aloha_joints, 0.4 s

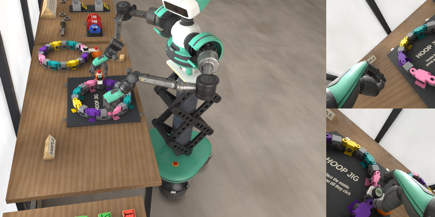R joints 95 55 -102 120 45 -76 90, 495 -176 93, -1 0 -100, 97 -26 -1, 43, tips 15 18 125, 24 75 126, 6 76 126, -10 40 66, -22 40 58. L joints 92 62 -88 105 70 -55 29, 563 218 150, 1 1 -100, -95 32 0, 0, tips 16 -45 122, 24 -53 126, 5 -49 125, -10 -41 60, -22 -40 55. Torso joints 249. Base. Camera 1001 1449 1187, -40 -68 -62, -89 45 8
[1.606, 1.084, -1.534, 1.829, 1.213, -0.962, 0.513, 0.00, 0.016, -0.045, 0.122, 0.024, -0.053, 0.126, 0.005, -0.049, 0.125, -0.010, -0.041, 0.060, -0.022, -0.040, 0.055, 1.665, 0.964, -1.786, 2.101, 0.786, -1.325, 1.563, 0.44, 0.015, 0.018, 0.125, 0.024, 0.075, 0.126, 0.006, 0.076, 0.126, -0.010, 0.040, 0.066, -0.022, 0.040, 0.058, 0.249, 0.000, 0.000, 0.000]

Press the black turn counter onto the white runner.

[1.607, 1.084, -1.533, 1.830, 1.212, -0.964, 0.514, 0.00, 0.015, -0.045, 0.122, 0.023, -0.052, 0.125, 0.004, -0.049, 0.125, -0.010, -0.041, 0.060, -0.021, -0.041, 0.054, 1.787, 1.160, -1.735, 2.195, 0.925, -1.364, 1.427, 0.52, 0.015, 0.014, 0.125, 0.024, 0.080, 0.126, 0.006, 0.079, 0.126, -0.010, 0.040, 0.066, -0.021, 0.039, 0.060, 0.249, 0.000, 0.000, 0.000]
